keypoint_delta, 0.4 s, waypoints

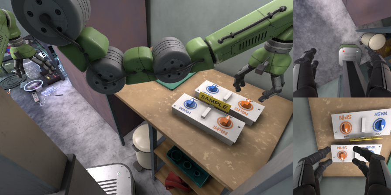R 338 356 382, 0 100 0, -70 0 72, 56, tips 19 -36 147, 18 36 147, -18 35 147, -18 -36 146. L -588 417 645, 0 100 0, 99 0 13, 126, tips 18 74 147, 18 -74 147, -18 -74 147, -18 74 147. Base. Camera 524, -4 70 72, 100 5 0

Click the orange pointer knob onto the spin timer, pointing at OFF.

done
